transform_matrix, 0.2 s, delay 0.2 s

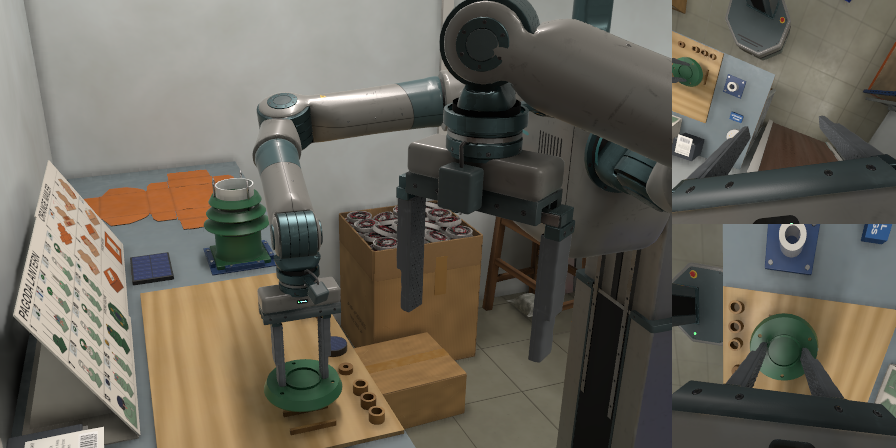R 549 10 86, 0 0 -100, 100 2 0, 63. L 478 479 437, 0 0 -100, -54 84 0, 128. Base. Camera 748 1001 770, -24 -90 -38, -96 26 -2
right matrix: -0.016 1.000 -0.002 0.549 1.000 0.016 -0.002 0.010 -0.002 -0.002 -1.000 0.086; gripper: 0.063
left matrix: -0.838 -0.545 0.004 0.478 -0.545 0.838 -0.003 0.479 -0.002 -0.005 -1.000 0.437; gripper: 0.128
base: 0.000 0.000 0.000

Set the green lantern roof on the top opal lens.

right matrix: 0.080 0.997 -0.001 0.552 0.997 -0.080 0.001 -0.103 0.001 -0.001 -1.000 0.128; gripper: 0.053
left matrix: -0.839 -0.545 0.004 0.478 -0.545 0.839 -0.002 0.478 -0.002 -0.004 -1.000 0.438
